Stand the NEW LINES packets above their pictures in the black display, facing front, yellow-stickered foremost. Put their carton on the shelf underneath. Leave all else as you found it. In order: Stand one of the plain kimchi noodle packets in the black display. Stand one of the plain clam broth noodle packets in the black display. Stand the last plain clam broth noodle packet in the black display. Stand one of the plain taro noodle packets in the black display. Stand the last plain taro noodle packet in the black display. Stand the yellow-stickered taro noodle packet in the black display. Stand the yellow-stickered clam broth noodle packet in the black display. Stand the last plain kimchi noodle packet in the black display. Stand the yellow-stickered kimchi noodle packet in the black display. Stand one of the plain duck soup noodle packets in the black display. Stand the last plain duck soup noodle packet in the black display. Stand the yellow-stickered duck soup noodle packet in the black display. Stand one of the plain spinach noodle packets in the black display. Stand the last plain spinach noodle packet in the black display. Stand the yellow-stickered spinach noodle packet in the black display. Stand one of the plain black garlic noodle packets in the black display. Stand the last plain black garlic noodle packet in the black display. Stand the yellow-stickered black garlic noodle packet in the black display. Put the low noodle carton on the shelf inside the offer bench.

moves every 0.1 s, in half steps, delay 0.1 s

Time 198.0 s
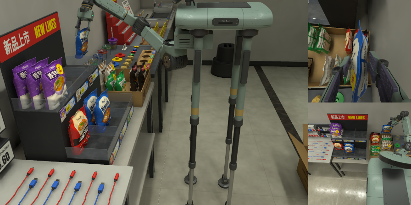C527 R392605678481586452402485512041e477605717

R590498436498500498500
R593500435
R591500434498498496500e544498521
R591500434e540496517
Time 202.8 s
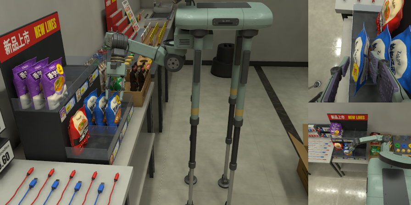C527 R452641545490586451401494510046e440610660

R503438577502500498500e515490560
R497458594e517502575
R490482603504502498500e518520587
R483502607504502497500
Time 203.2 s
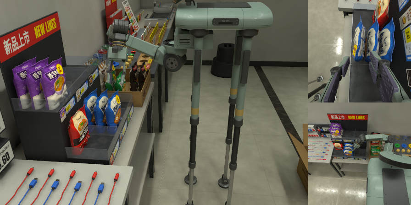C527 R453629563490587451401495510045e443609673

R481512608506500497500
R481514608
R481514608506500497500
R481514608506500497500
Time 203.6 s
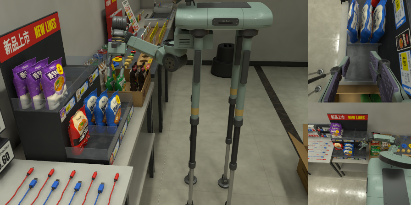C527 R449631586491588454401496511045e449617693

R475514606506500497500
R469514605506500497500
R460514600506500497500
R448516594506502499500
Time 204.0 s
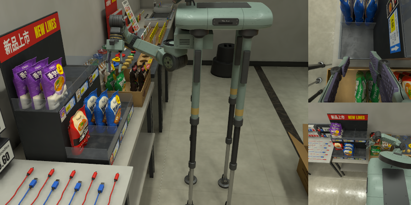C527 R443634609493590457401497511046e459627709

R435516589506502499500e543510541
R426514580506500497500e538490533
R417514571506500497500e530476522
R408514559506502499500e513476508
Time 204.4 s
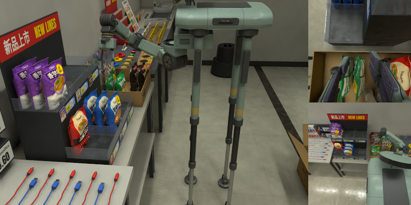C527 R429637628495592460401499511045e468631718

R401514551506502501500
R400512542506500501500
R405512537506500499500e480480479
R412512532e483464478
